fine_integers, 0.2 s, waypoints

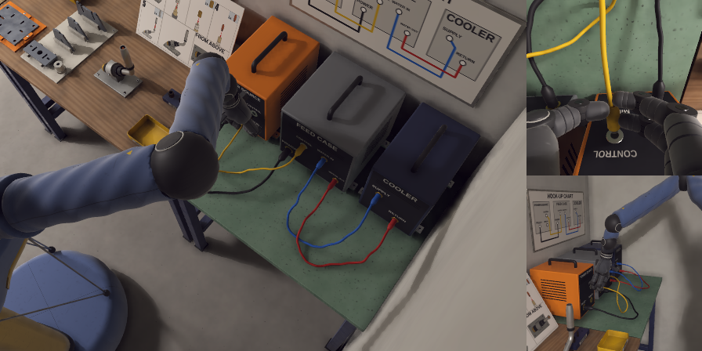R 629 -670 951, 20 -10 -97, 47 88 0, 6, tips 0 -17 158, 15 6 161, -15 16 161. Base. Camera -155 -974 2281, 43 13 -90, 28 -96 -1
62866,-67012,95053,7079,28337,-793,579,0,-1746,15817,1517,551,16141,-1517,1616,16141,0,0,0

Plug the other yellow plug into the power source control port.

63382,-67229,94969,7067,28266,-760,0,0,-758,15332,1517,-358,15599,-1517,514,15622,-5,1,0
